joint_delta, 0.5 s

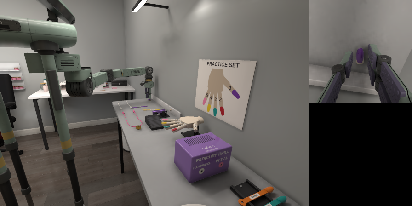R joints -52 94 87 69 87 94 167, 828 193 44, 0 0 -100, 7 100 0, 26. Torso joints 618. Base. Camera 77 -890 397, 58 76 -30, 80 -60 1

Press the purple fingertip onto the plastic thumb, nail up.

R498483512505511482520500 B500500500
